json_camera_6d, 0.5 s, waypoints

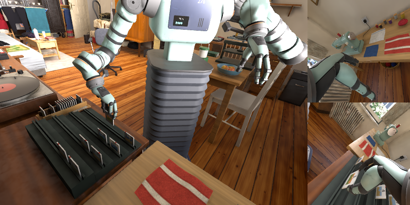R -176 45 605, -10 84 53, 77 41 -50, 30, tips 13 9 104, 13 67 105, 5 36 55. L 300 -89 487, -8 85 53, -13 -53 84, 81, tips 13 10 103, 18 -89 104, 3 -90 105. Base. Camera 1217, 7 -85 -52
{"right": {"position": [-0.176, 0.045, 0.605], "rotation": [0.636, -0.362, 0.681, 0.766, 0.405, -0.500], "gripper": 0.030, "thumb": [0.013, 0.009, 0.104], "index": [0.013, 0.067, 0.105], "middle": [0.005, 0.036, 0.055]}, "left": {"position": [0.300, -0.089, 0.487], "rotation": [-0.989, 0.004, -0.148, -0.128, -0.530, 0.838], "gripper": 0.081, "thumb": [0.013, 0.010, 0.103], "index": [0.018, -0.089, 0.104], "middle": [0.003, -0.090, 0.105]}, "base": [0.000, 0.000, 0.000]}

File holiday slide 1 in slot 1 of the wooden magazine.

{"right": {"position": [-0.266, -0.019, 0.666], "rotation": [0.638, -0.366, 0.678, 0.757, 0.460, -0.464], "gripper": 0.016, "thumb": [0.013, 0.017, 0.104], "index": [0.013, 0.058, 0.104], "middle": [0.005, 0.037, 0.053]}, "left": {"position": [0.300, -0.090, 0.488], "rotation": [-0.989, 0.004, -0.148, -0.128, -0.529, 0.839], "gripper": 0.081, "thumb": [0.013, 0.010, 0.103], "index": [0.018, -0.089, 0.104], "middle": [0.003, -0.090, 0.105]}, "base": [0.000, 0.000, 0.000]}
